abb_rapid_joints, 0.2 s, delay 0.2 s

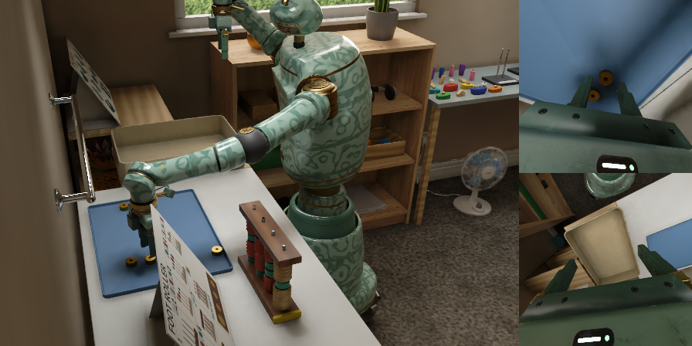R joints 144 31 -82 109 -93 129 -141, 352 -101 411, 1 0 -100, -1 100 0, 110. L joints 95 46 -95 43 123 -95 53, 617 489 51, -1 0 -100, -46 89 0, 45. Torso joints 229. Base. Camera 522 1743 933, -14 -87 -47, -99 16 1
T_ROB_R: MoveAbsJ [144.0,30.5,-82.3,109.2,-93.0,129.3,-140.7], vmax, fine, tool0;
T_ROB_R: g_MoveTo 110.0;
T_ROB_L: MoveAbsJ [95.3,45.7,-95.0,42.8,122.6,-95.0,52.8], vmax, fine, tool0;
T_ROB_L: g_MoveTo 45.0;
Set_torso [229.0];
Set_base [0.0,0.0,0.0];

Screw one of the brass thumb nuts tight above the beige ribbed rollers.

T_ROB_L: MoveAbsJ [92.2,44.4,-94.1,39.9,121.4,-91.5,49.7], vmax, fine, tool0;
Set_base [-0.1,-0.1,0.0];
